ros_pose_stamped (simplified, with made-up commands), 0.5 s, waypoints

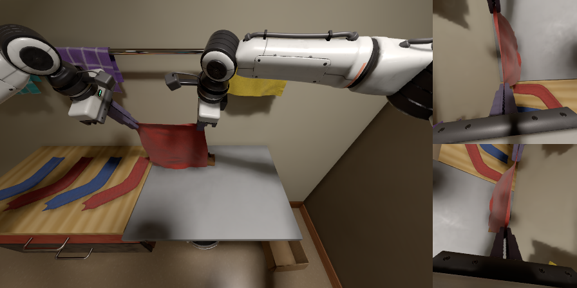R 557 55 1021, 44 24 -86, 89 1 46, 6. L 555 277 1026, 46 -13 -88, -89 -2 -46, 2. Base. Head 0 42. Camera 154 0 1299, 74 0 -67, 0 -100 0
right_pose: {position: {x: 0.5567, y: 0.0547, z: 1.0206}, orientation: {x: 0.660, y: 0.704, z: 0.249, w: 0.082}}
right_gripper: {position: 0.0065}
left_pose: {position: {x: 0.5549, y: 0.2773, z: 1.0261}, orientation: {x: -0.680, y: 0.691, z: -0.215, w: 0.120}}
left_gripper: {position: 0.0020}
base: {forward: 0.0000, left: 0.0000, turn_left: 0.000}
head: {pan: 0.002, tilt: 0.733}

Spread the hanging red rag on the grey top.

right_pose: {position: {x: 0.5229, y: 0.0546, z: 0.9827}, orientation: {x: 0.655, y: 0.703, z: 0.262, w: 0.092}}
right_gripper: {position: 0.0067}
left_pose: {position: {x: 0.5200, y: 0.2774, z: 0.9877}, orientation: {x: -0.676, y: 0.690, z: -0.225, w: 0.129}}
left_gripper: {position: 0.0025}
